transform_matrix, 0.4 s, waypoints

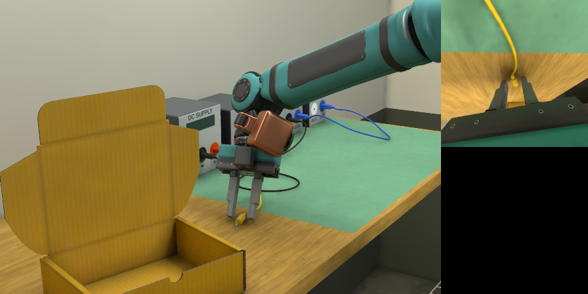R 471 134 869, -24 47 -85, -89 -45 0, 28. Base. Camera -362 971 1340, 70 -66 -28, -69 -72 -2
matrix: 0.385 -0.891 -0.241 0.471 -0.756 -0.454 0.472 0.134 -0.530 0.000 -0.848 0.869; gripper: 0.028
base: 0.000 0.000 0.000

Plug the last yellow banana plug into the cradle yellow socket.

matrix: 0.384 -0.891 -0.241 0.471 -0.756 -0.454 0.472 0.136 -0.530 0.000 -0.848 0.865; gripper: 0.000
